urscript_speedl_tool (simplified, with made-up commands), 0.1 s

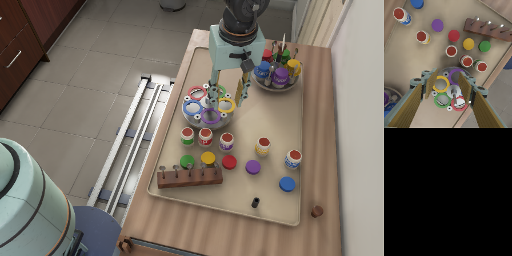R 104 692 598, -1 100 1, -99 -1 -17, 58. Camera 1684, 0 81 58, 100 0 0

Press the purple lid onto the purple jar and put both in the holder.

speedl(in_tool([0.201, -0.092, 0.098, 0.05, 0.00, 0.54]), a=5)
rq_move(172)
